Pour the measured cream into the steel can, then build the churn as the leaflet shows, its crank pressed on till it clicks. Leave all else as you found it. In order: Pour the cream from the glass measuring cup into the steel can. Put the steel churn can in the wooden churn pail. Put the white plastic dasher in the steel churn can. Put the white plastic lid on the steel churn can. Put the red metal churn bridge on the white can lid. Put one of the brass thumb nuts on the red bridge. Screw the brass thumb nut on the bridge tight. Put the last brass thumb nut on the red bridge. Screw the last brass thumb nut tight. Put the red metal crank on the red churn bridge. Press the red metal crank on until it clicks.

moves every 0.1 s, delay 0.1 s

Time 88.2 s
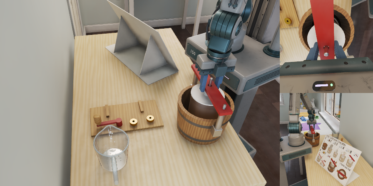C541 R557631404500600500599500517040e587503450

R500499500
hold
hold
hold
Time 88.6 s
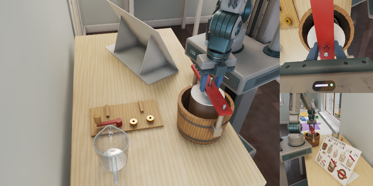C541 R557631404500600500599500517040e587503450

R500500500500500500520
hold
hold
hold
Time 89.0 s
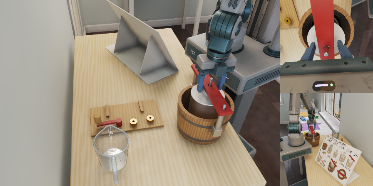C541 R557631404500600500599500517060e587503450

R500496500
R500488500
R500478500
R500469500
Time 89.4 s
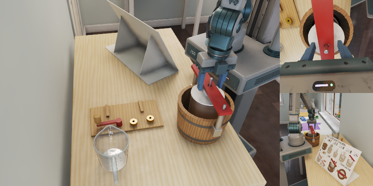C541 R557626404500600500599500517060e588502454

R499468501500498500500
R497475501500493500500
R493484500500488500500
R485490499500484500500
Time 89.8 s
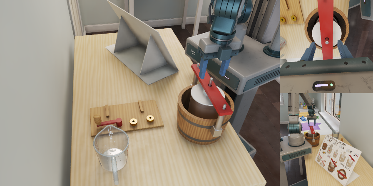C541 R556616404500600500596500527060e588499463

R475494499500482500500
R465501499501481500500
R457508498501481500500
R452515498500483500500
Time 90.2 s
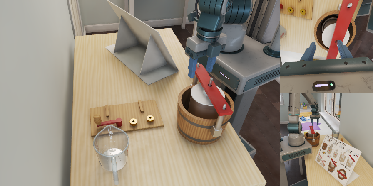C541 R542615404500600500586500552060e584501457

R449519499500484500500
R449521499500485500500
R449522498500486500500
R450523498499484501500
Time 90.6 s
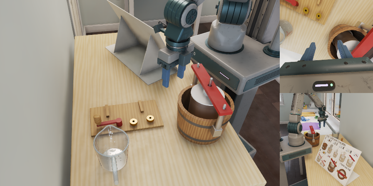C541 R521624403501600501572499569060e572508444

R450523499499483501500
R453522499500483500500
R459519499500485500500
R470514499500489501500
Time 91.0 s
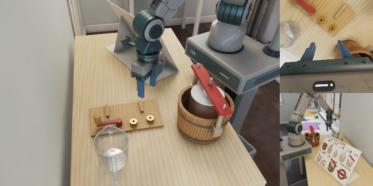C541 R501634403501600501553499585060e557517437

R482508500499494501500
R493503500
R498500500500499500500
hold
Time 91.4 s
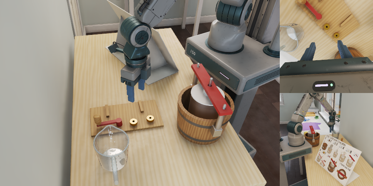C541 R496636403500600500548500588060e553519436

hold
hold
hold
B493500500
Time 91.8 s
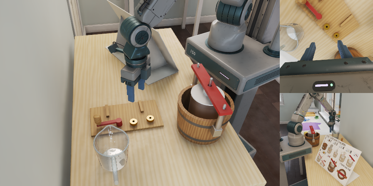C541 R496636403500600500548500588060e553519436

B478500499
B462500498
B454500498
B455500498
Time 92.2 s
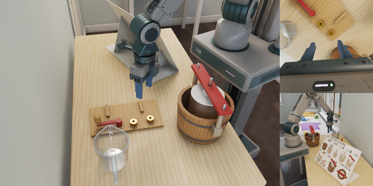C541 R505636408500600500548500588060e560519440

B464500498
B480500499
hold
hold
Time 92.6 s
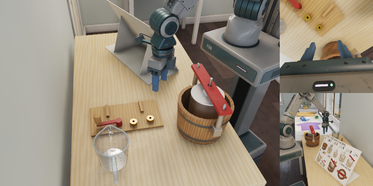C541 R516635415500600500549500587060e574519447

hold
hold
hold
hold
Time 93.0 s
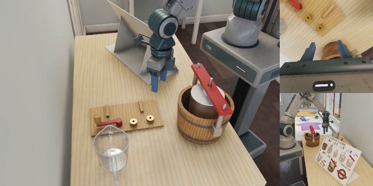C541 R516636415500600500549500587060e573519447

R496505498500496500500
R491511496500492500496
R484518493500488500500
R481522491500485500500
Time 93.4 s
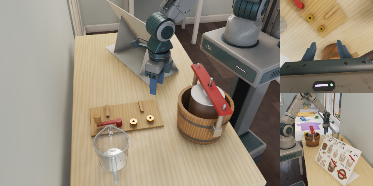C541 R513639413500600500542500591056e571521446

R479524491500483500500
R478525490500482500495
R477526490499482500500
R478526490499482500500
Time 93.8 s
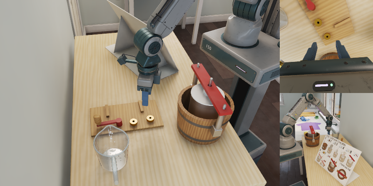C541 R503651409500600500514500599051e558533442

R479524490500483500500
R481521491500484501497
R486516493499488501500
R490511496499492500500
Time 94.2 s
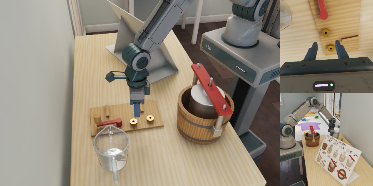C541 R495659405500600500493500600048e552541441

R495505498500496500500
hold
hold
hold
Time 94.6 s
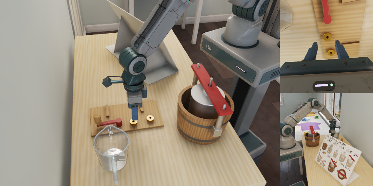C541 R494661405500600500488500599048e549544441

R499510501
R498521502
R498528503500501500500
R499527502
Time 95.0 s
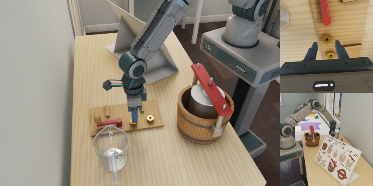C541 R493668405500600500488500599048e547549440

R500522501
R500515500
R500508500
hold
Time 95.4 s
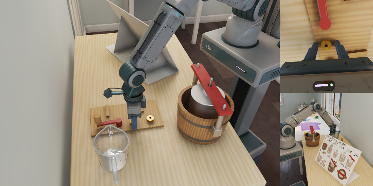C541 R493675406500600500489500599048e545553439

hold
R500500500500500500460
R500500500500500500460
R500500500500500500470
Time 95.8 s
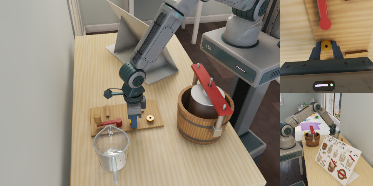C541 R493676406500600500489500599028e545554438

hold
hold
hold
R500491500
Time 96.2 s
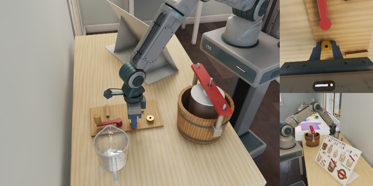C541 R493676406500600500489500599028e545554438

R501482500500499500500
R501479500500496500500
R502482501500491500500
R506480503500487500500
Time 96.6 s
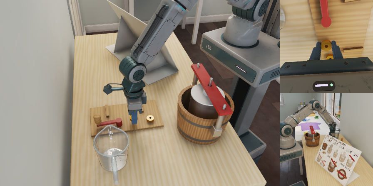C541 R493668406500600500482500598028e547548440

R511475505500484500500
R517470507500482500500
R523468508500481500500
R529466510500481500500
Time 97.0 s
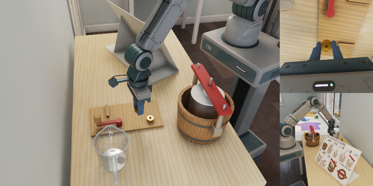C541 R500656408499600500458500591028e552536446

R534464512501482499500
R537464514501483499500
R539465514501484499500
R540466515500486500500
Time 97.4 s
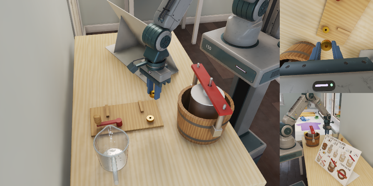C541 R516641413500600500436500577028e563521454

R541467515500487500500
R541468515501487499500
R541469515501486499500
R540471515501484499500
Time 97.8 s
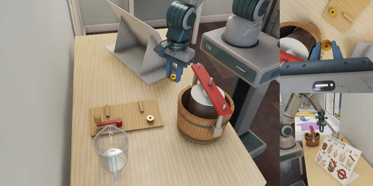C541 R531629419500600500424500564028e574511462

R539473514500483500500
R534479512500482500500
R528485510500482499500
R519493507501482499500
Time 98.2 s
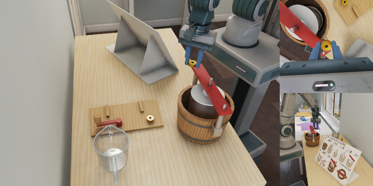C541 R546619424499600500410500543028e589502473

R512499504501484500500
R506502502500488500500
R503503501500492500500
hold
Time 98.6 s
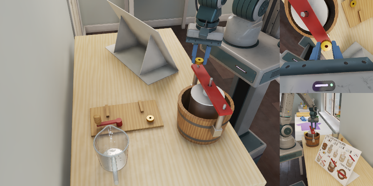C541 R551618426500600500403500523028e593501477

R500501500500499500500
hold
hold
R502502508
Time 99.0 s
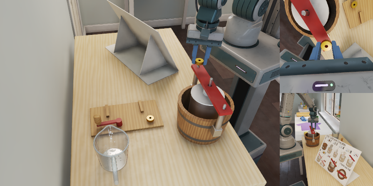C541 R551619426500600500402500521028e592501476

R504504516
R503506515
R501508508
R500509502
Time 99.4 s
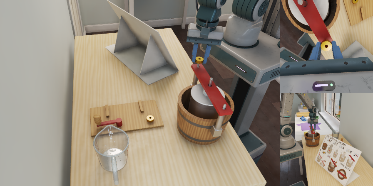C541 R552621431500600500402500521028e594500478

R500508500
R500508499
R500507499
hold
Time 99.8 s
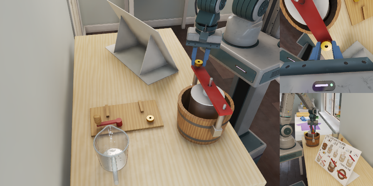C541 R552624431500600500402500521028e592501477

hold
R500504499500523500500
R500504499499546500500
R500504499499556500500
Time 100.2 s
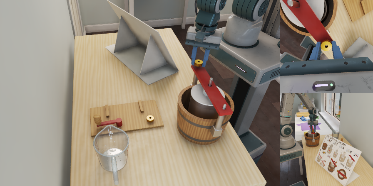C541 R552624431500600500409500542028e592501476

R500504499500557500500
R500504499500557500500
R500504499499557500500
R500504498499557500500
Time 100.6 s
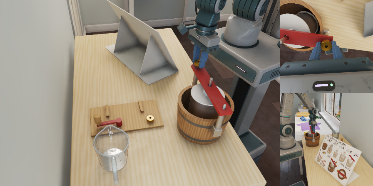C541 R552624431500600500479500598028e593501475

R500504498500558500500
R500504498500558500500
R500504498499557500500
R500504498499557500500
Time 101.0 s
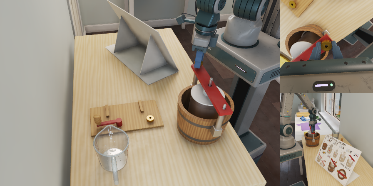C541 R552624431500600501550499587028e594501473

R500504498499557500500
R500504498500557500500
R500504498500557500500
R500504498499558500500
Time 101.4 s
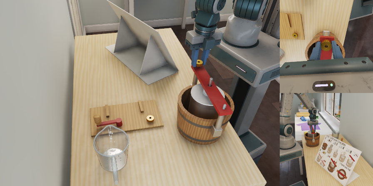C541 R552624431500600501598499522028e596501472

R500504498499556501500
R500504498500545501500
R500504498500534500500
R500504498500529500500
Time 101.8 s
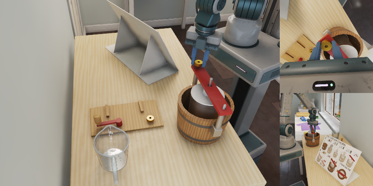C541 R552624431500600500585500448028e598501470

R500504499500527500514e506502491
R500504499499518500500e507502490
R500502499500506500500
R500499500500483500500
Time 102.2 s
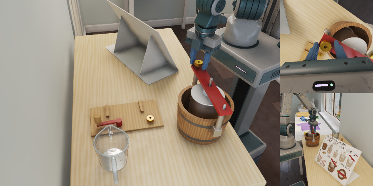C541 R552626431500600500569500428042e600502467

R500499500500459500500
R500500500500447500500
R500500500500444500500
R500500500500443500500
